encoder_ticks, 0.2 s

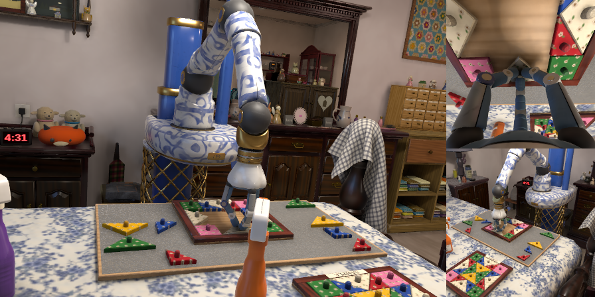R joints -2 52 -4 92 5 35 -61, 573 -13 43, 2 -2 -100, 55 83 0, 8, tips 0 -13 146, 10 5 147, -10 5 146. Torso joints 469. Base. Camera 1343 -388 388, -91 36 -20, 35 93 10
2025,2640,1999,3096,2099,2442,1357,8,0,-13,146,10,5,147,-10,5,146,469,0,0,2048

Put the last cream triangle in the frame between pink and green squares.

2025,2640,1999,3096,2099,2442,1357,11,0,-15,146,12,6,147,-12,6,146,469,0,0,2048
